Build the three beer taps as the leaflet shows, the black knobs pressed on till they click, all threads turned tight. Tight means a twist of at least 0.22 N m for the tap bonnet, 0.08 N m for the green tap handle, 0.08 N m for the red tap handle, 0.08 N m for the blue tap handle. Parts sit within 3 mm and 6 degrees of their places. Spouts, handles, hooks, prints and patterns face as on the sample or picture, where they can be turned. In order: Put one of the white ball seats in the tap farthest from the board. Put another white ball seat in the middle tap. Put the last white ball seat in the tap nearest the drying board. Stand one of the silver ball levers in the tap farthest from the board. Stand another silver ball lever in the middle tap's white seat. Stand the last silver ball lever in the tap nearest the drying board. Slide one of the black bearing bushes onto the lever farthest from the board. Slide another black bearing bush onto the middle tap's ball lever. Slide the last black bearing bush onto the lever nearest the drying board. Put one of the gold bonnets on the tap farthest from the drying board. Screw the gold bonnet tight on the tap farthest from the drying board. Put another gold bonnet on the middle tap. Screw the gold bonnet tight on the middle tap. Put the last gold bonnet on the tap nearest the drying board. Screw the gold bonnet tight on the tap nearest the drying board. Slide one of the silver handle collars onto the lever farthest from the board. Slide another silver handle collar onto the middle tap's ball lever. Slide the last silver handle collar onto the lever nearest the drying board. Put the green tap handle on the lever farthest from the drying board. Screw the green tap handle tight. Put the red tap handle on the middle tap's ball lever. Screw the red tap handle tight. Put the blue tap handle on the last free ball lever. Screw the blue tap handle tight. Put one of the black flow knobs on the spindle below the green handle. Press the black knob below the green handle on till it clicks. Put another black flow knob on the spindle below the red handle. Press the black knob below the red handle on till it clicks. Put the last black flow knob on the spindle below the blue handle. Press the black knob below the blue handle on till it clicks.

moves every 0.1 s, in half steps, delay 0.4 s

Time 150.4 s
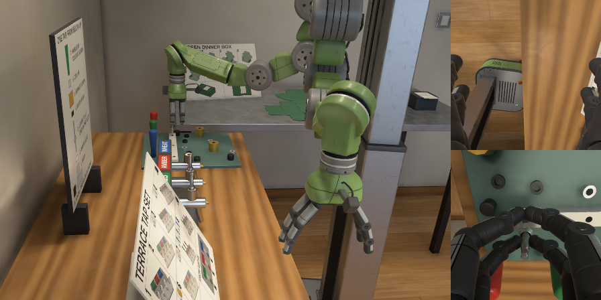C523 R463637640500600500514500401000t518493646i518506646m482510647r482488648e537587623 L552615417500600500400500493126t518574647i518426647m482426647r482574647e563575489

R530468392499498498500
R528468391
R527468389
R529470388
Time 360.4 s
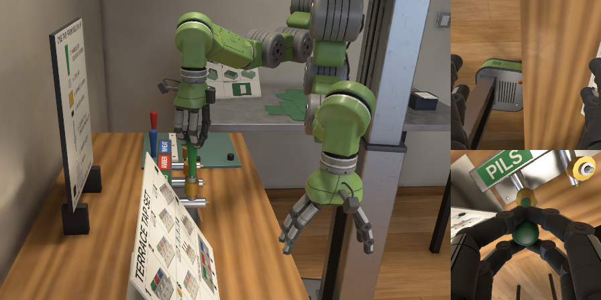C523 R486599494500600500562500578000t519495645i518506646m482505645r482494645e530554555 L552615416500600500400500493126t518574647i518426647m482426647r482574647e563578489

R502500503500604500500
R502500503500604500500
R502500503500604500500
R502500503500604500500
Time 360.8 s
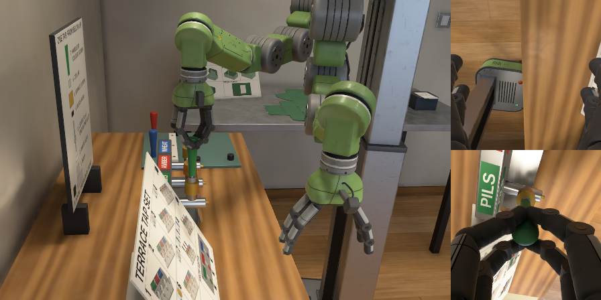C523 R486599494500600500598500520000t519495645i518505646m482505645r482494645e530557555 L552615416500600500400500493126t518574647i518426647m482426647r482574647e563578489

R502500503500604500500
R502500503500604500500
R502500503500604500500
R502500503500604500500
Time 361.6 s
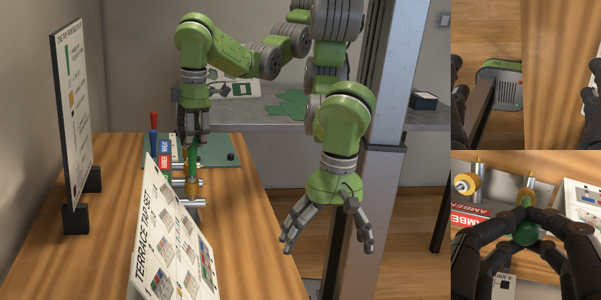C523 R486599494500600500519500402000t519495645i518505646m482505645r482494645e529561553 L552615416500600500400500493126t518574647i518426647m482426647r482574647e563578489

R504500502500602500500
R502500503500602500500
R502500503500598500500
R504500502500560500500
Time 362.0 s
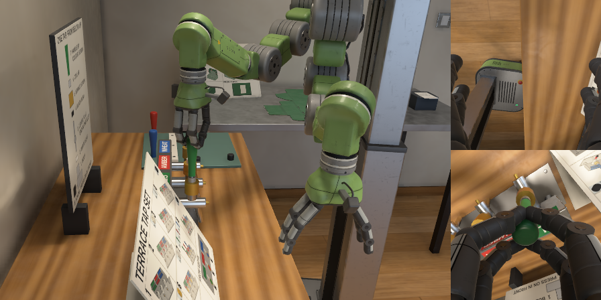C523 R486599494500600500443500418000t519495645i518505646m482505645r482494645e529562553 L552615416500600500400500493126t518574647i518426647m482426647r482574647e563578489

R504500502500520500500
hold
hold
Ri500475486r500523487
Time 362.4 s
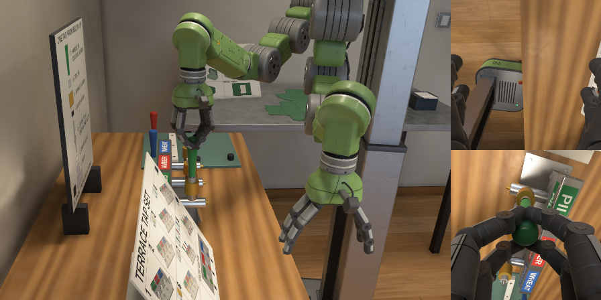C523 R486599494500600500405500469000t519495645i518505646m482505645r482494645e528562553 L552615416500600500400500493126t518574647i518426647m482426647r482574647e563578489

Rt499509495i500483491m500486493r500515492
Rt499497499i500499498m500501499r500501498
R504500502498496501500t499489501i500511501m500511502r500490501
Rt499488501i500513501m500513502r500489501
R504498502500490500500t499488502i500514502m500514503r500488502
R502498503500454500500t500495501i500509501m500510502r500491502
R502496503500416500500t500499500i500502500m500503500r500498500
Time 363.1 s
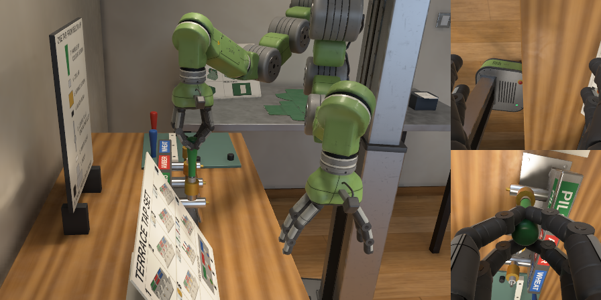C523 R486599494500600500405500470000t519492645i518507645m482507644r482492645e529563553 L552615416500600500400500493126t518574647i518426647m482426647r482574647e563578489

R502496503500400500500t500502500m500499500r500501500
R502498503500398500500i500498500
R502498503500396500500t500501500
R502496503500396500500i500499500
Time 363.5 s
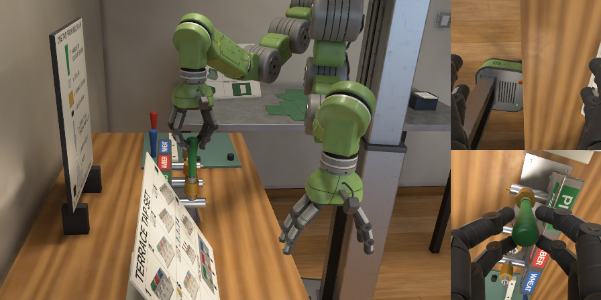C523 R486600494500600500420500440023t518481647i518520647m482520647r482480647e529563553 L552615416500600500400500493126t518574647i518426647m482426647r482574647e563578489

R504498505500396500500
R502498503498396501500
R502498503500398500500
R502496503500398500500
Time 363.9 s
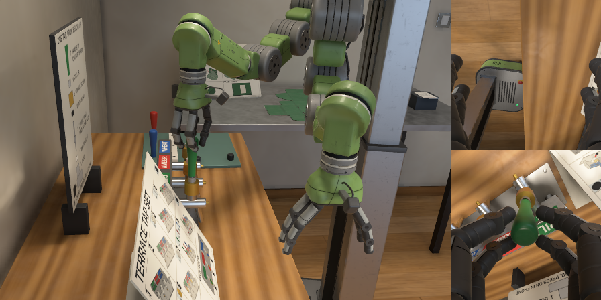C523 R486599494500600500486500401019t518482647i518518647m482518647r482482647e529561553 L552615416500600500400500493126t518574647i518426647m482426647r482574647e563578489

R504498502500396500500
R504498502500396500500
R502498503500396500500
R504498505500398500500
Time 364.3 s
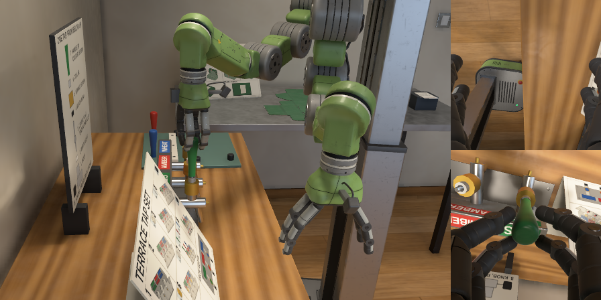C523 R486599494500600500552500415019t518482647i518518647m482518647r482482647e529560553 L552615416500600500400500493126t518574647i518426647m482426647r482574647e563578489

R502498503500398500500
R504498502500396500500
R502498503500396500500
R502498503500398500500
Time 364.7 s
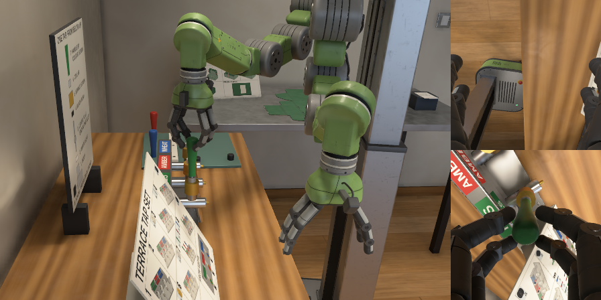C523 R486599494500600500599500487019t518482647i518518647m482518647r482482647e529558554 L552615416500600500400500493126t518574647i518426647m482426647r482574647e563578489

R502496503500398500500
R502496503498396501500e501492502
R502498503497396500500
R502498503500398500500
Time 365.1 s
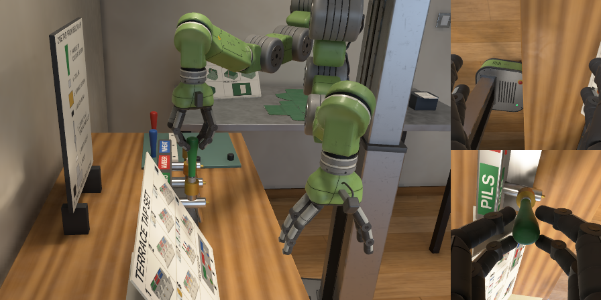C523 R486599494500600501579499561019t518482647i518518647m482518647r482482647e530555554 L552615416500600500400500493126t518574647i518426647m482426647r482574647e563578489

R502498503500398500500
R504498502500396500500
R502498503500396500500
R504498502500396500500
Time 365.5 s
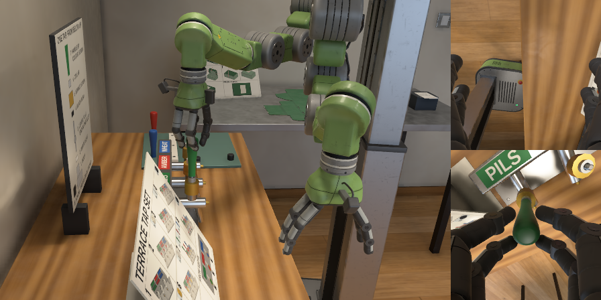C523 R486599494500600500513500599019t518482647i518518647m482518647r482482647e530552555 L552615416500600500400500493126t518574647i518426647m482426647r482574647e563578489

R502498503498398501500
R502498503500404500500
R502498503500440500500
hold
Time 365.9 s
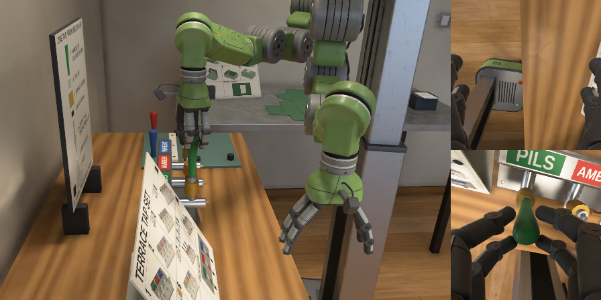C523 R486599494500600501438500579019t518482647i518518647m482518647r482482647e531548556 L552615416500600500400500493126t518574647i518426647m482426647r482574647e563578489

hold
hold
Rt500503500i500496500m500496500r500503500
Rt500505500i500494500m500494500r500505500
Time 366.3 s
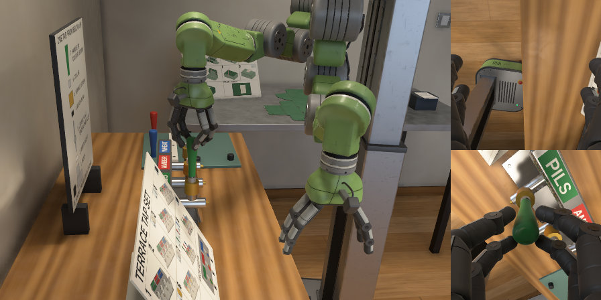C523 R486599494500600500410500543019t518482647i518518647m482518647r482482647e531546556 L552615416500600500400500493126t518574647i518426647m482426647r482574647e563578489

Rt500505500r500505500
R502498503500508500500t500505500i500494500m500494500r500505500
R502498503500546500500t500505500i500494500m500494500r500505500
R502498503500584500500t500505500i500494500m500494500r500505500
R502500503500600500500t500501500i500498499m500498499r500501500
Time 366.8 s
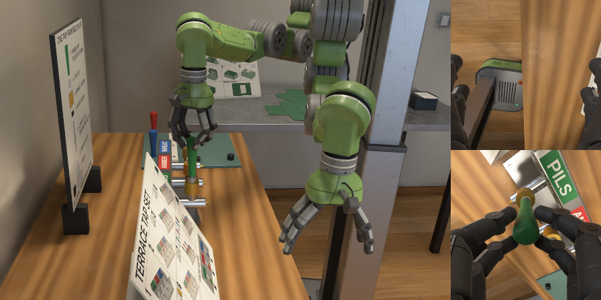C523 R486599494500600500410500543011t518487647i518513647m482514647r482486647e531546556 L552615416500600500400500493126t518574647i518426647m482426647r482574647e563578489

R504500502500604500500t500508497i500488495m500487495r500511496
R504500502500604500500t500515493i500479489m500478489r500521490
R503498500500604500500t500519490i500473485m500471484r500527485
R503498500500604500500m500474485
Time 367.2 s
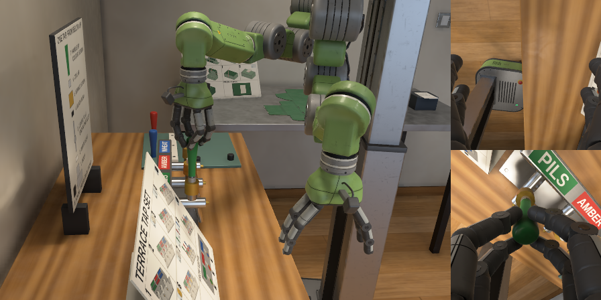C523 R486599494500600500444500583003t518490647i518509647m482510648r482490647e531548556 L552615416500600500400500493126t518574647i518426647m482426647r482574647e563578489

R501498502498604501500
R501496502500604503500i500475486
R501496502501604502500
R501496502500604500500
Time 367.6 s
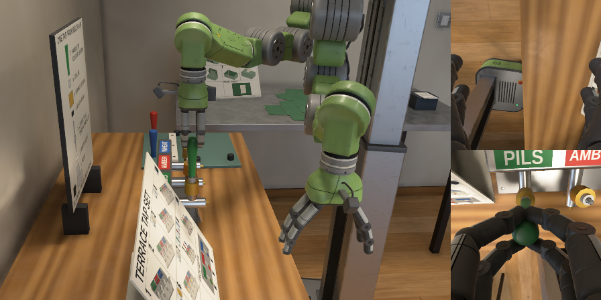C523 R486599494501600500510500599000t519495645i518506646m482506646r482494646e530553555 L552615416500600500400500493126t518574647i518426647m482426647r482574647e563578489

R501496502500604500500
R501496502500604500500
R501496502500602500500
R501496502498602501500
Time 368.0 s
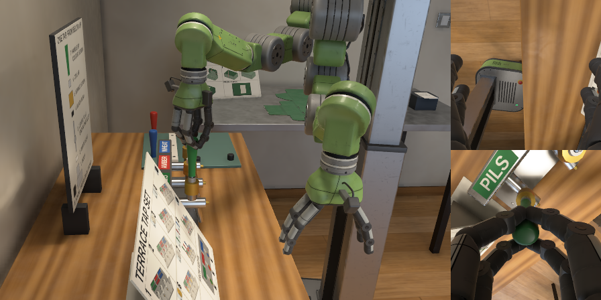C523 R486599494500600500578500562000t519495645i518506646m482505646r482494645e530556554 L552615416500600500400500493126t518574647i518426647m482426647r482574647e563578489

R501496502498604501500
R501496502500604500500
R501496502500604500500
R502496503500604500500
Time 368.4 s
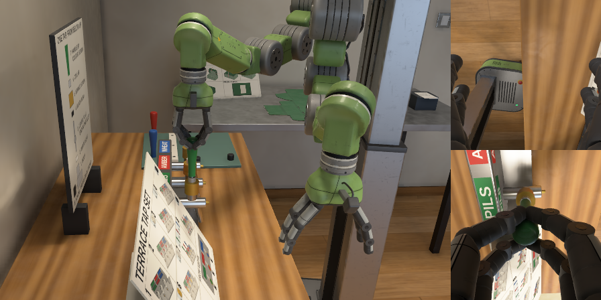C523 R486599494500600500598500479000t519495645i518506646m482505646r482494645e529559554 L552615416500600500400500493126t518574647i518426647m482426647r482574647e563578489

R502496503500604500500
R502496503500604500500
R502496503500604500500
R502496503500604500500
